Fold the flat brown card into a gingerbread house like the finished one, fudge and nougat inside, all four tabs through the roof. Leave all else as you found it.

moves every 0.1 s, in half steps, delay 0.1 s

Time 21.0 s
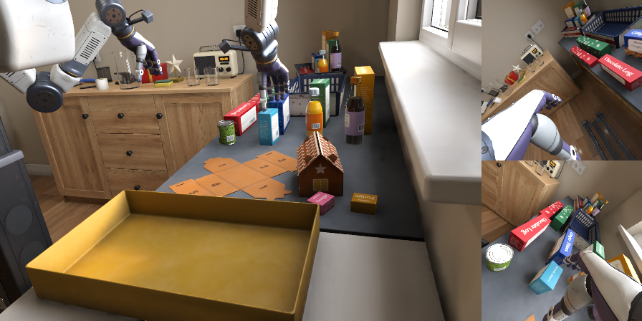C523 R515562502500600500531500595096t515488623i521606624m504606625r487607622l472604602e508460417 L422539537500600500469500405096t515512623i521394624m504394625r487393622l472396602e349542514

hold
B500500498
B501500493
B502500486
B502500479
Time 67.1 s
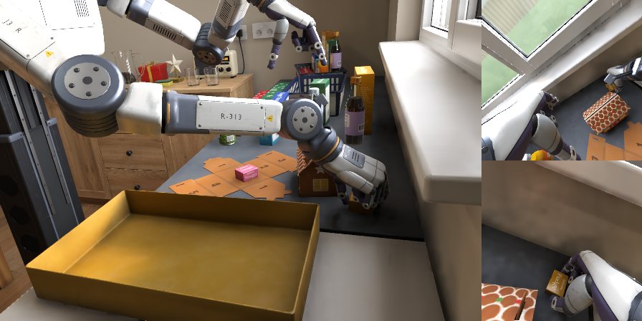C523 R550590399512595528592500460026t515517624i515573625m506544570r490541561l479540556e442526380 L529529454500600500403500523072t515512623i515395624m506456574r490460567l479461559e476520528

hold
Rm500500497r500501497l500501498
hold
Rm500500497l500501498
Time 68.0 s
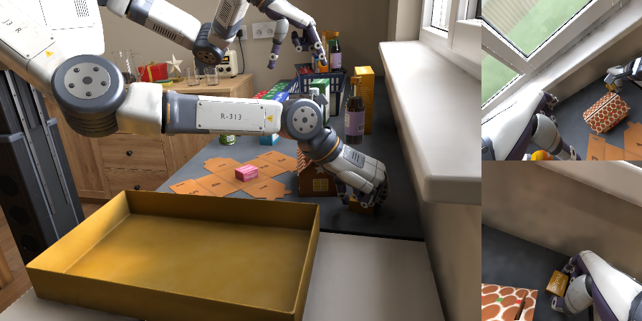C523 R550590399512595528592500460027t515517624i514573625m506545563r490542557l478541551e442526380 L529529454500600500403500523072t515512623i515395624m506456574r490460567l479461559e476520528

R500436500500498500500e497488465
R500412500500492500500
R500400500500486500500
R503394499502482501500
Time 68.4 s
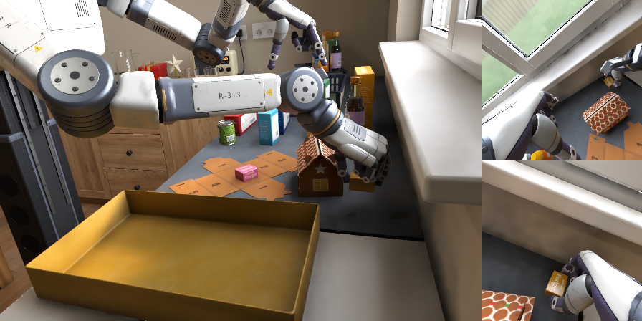C523 R550575399511595528593500463027t515517624i514573625m506545563r490542557l478541551e441524374 L529530454500600500403500524072t515512623i515395624m506456574r490460567l479461559e476520528

R499396502502478501500
R482412517500476500500
R461434536500474500500
R440464554500476500500e476502469
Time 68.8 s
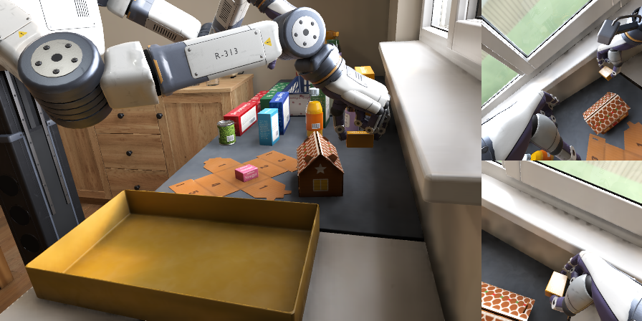C523 R548556401507595530597500477027t515517624i514573625m506545563r490542557l478541551e442518367 L529530454500600500403500523072t515512623i515395624m506456574r490460567l479461559e476520528

R426488566500476500500
R422500571501476503500
R424500572501478503500
R422502571502478501500
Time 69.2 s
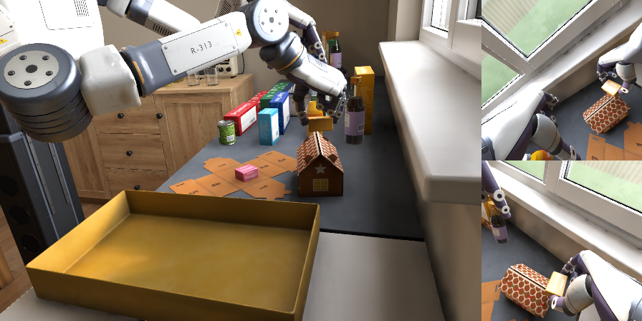C523 R531551416501595531600500497027t515517624i514573625m506545563r490542557l478541551e436520361 L529529454500600500403500523072t515512623i515395624m506456574r490460567l479461559e476520528

R421502573500478500500
R421500573500478500500
R422500571502476501500
R422502571501476503500
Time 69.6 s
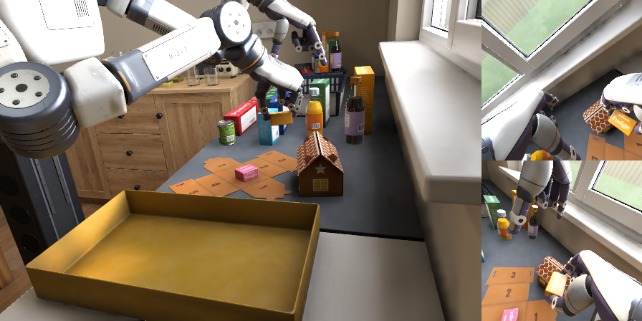C523 R516551430497595530599499511027t515517624i514573625m506545563r490542557l478541551e431525361 L529529454500600500403500523072t515512623i515395624m506456574r490460567l479461559e476520528

R424500572499478502500e494512506
R424500572500478500500e497512509
R424504570500476500500e496514513
R436528559502476501500e489518513
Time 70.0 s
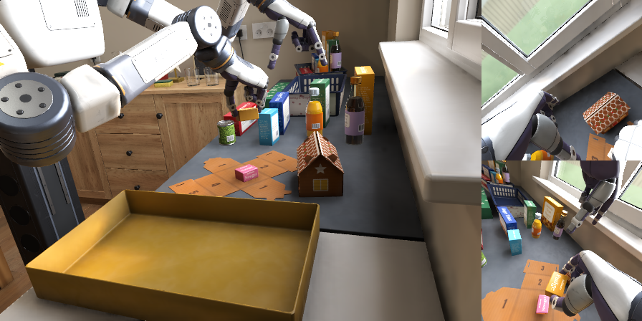C523 R497552448491595529595500530027t515517624i514573625m506545563r490542557l478541551e428528362 L529530454500600500403500523072t515512623i515395624m506456574r490460567l479461559e476520528

R455558542501476503500
R478584522499476502500
R496598507500478500500
R503602499502480501500
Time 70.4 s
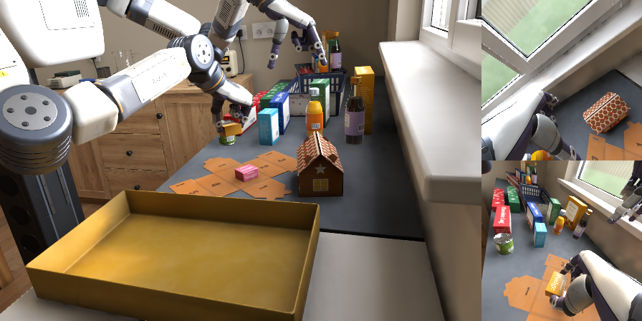C523 R488566455485595527588500547027t515517624i514573625m506545563r490542557l478541551e425532365 L529529454500600500403500523072t515512623i515395624m506456574r490460567l479461559e476520528

R501594498502484501500
R500582500501492498500
R500570500
R502540501
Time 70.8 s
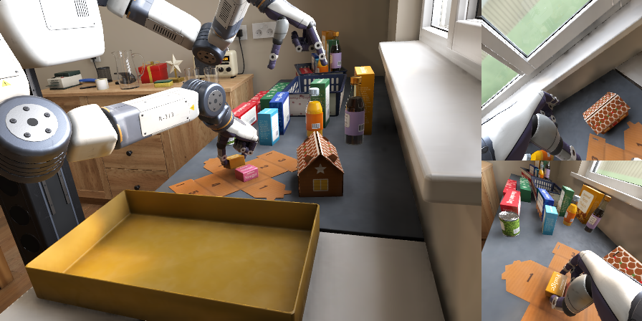C523 R488586455483595526583500556027t515517624i514573625m506545563r490542557l478541551e422536367 L529529454500600500403500523072t515512623i515395624m506456574r490460567l479461559e476520528

R500518500500500500500
R498506499
hold
Rt499509499i502491498m500501499r500501499
hold
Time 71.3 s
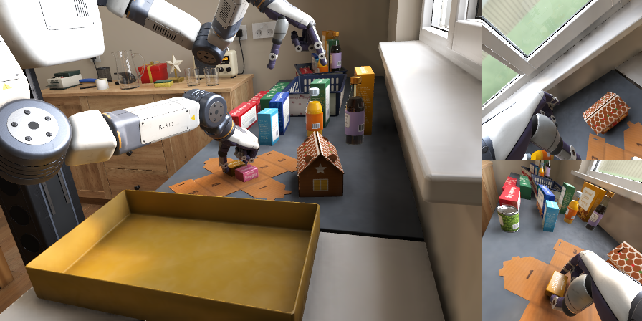C523 R488589455483595526583499556026t515517624i514573625m506545563r490542557l478541551e421537368 L529529454500600500403500523072t515512623i515395624m506456574r490460567l479461559e476520528

hold
hold
hold
hold
hold
hold
hold
hold
hold
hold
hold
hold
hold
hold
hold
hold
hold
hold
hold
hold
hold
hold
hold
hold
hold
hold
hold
Rt501509499i501492499
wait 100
Rt501506499i500495499
R500502500t500501500i500499500
R500500500t500498500i500502500
R500494500t500496500i500504500
R498472499t500492500i500509500m500499502r500499501l500499501
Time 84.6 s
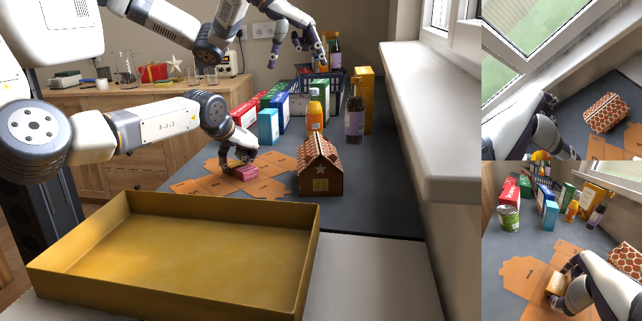C523 R488589455483595526583500556029t515516624i515575625m506546562r490543556l478541551e421537368 L529529454500600500403500523072t515512623i515395624m506456574r490460567l479461559e476520528

R496450505498500499500t500490500i500512500m500498506r500499502l500499504
R479456531491500495500t500493500i500509500m500498507r500498506l500499503
R462476557483500488500t500497500i500504500m500499507r500499504l501499506
R450500574478500484500m500500506
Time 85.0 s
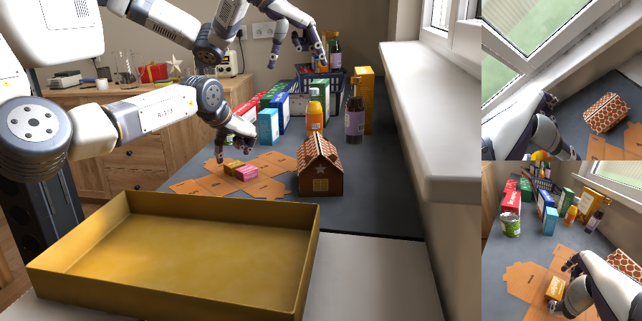C523 R486582458484596523583500556043t515507624i515586625m506543568r490541559l478540554e422537368 L529529454500600500403500523072t515512623i515395624m506456574r490460567l479461559e476520528

R446516581478500484500r500500502l501499504
R445524583477500482500r500500502e496530575
R450524576478500482500r500500502
R470514547487500489500r500500502
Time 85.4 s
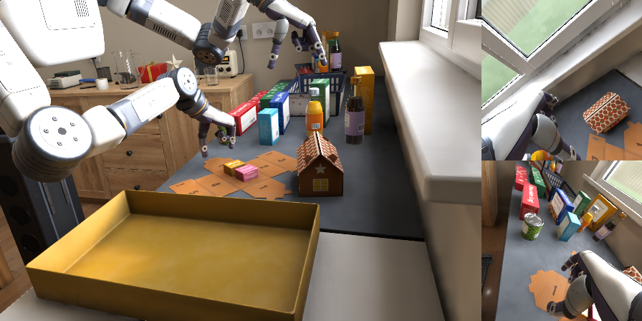C523 R476584474497600507583499556044t515506624i515587625m506543574r490541563l479539559e422543382 L529529454500600500403500523072t515512623i515395624m506456574r490460567l479461559e476520528

Rr500500502
Rr500500502
Rm500500501
R498500499
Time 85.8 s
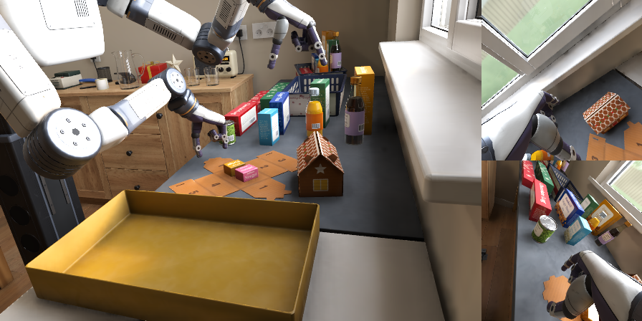C523 R472586480501600501583498556044t515506624i515587625m506543574r490541565l479539560e421545388 L529529454500600500403500523072t515512623i515395624m506456574r490460567l479461559e476520528

hold
hold
hold
hold
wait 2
